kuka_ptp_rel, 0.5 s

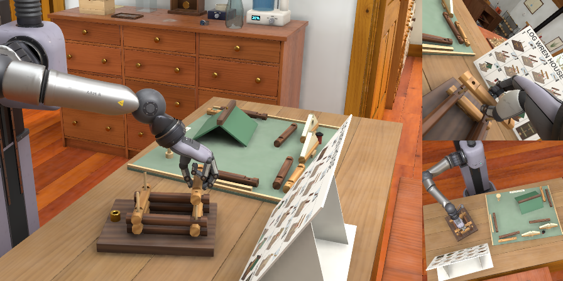R joints 127 68 42 96 -89 -39 21, 555 -307 121, 1 3 -100, 99 11 1, 16, tips 12 25 104, 20 53 105, 5 53 105, -8 36 47. Torso joints 732. Base. Camera 745 -1316 643, -15 91 -38, 99 17 2

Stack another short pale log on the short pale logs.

PTP_REL {A1 -3.87, A2 -1.16, A3 -1.92, A4 -0.35, A5 -3.14, A6 5.04, A7 2.79}
GRIP(0.9)
